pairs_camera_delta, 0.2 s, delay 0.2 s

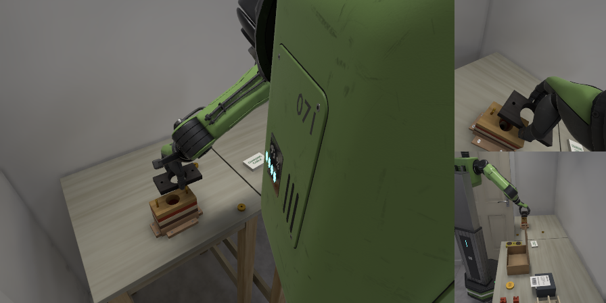R -141 67 757, -2 76 65, -52 -56 64, 55, tips 15 9 124, 21 78 125, 4 79 125, -12 79 122. Base. Camera 686, -2 -78 -62

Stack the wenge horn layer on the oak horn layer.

position x=+1 y=-1 z=+0 rotation rx=+0.1 ry=-0.1 rz=+0.1 grip=-15 thumb thumb_x=+1 thumb_y=+24 thumb_z=-3 index index_x=+0 index_y=-12 index_z=-2 middle middle_x=+0 middle_y=-7 middle_z=-2 ring ring_x=+0 ring_y=-3 ring_z=+0 | base forward=+0 left=+0 turn_left=+4.4
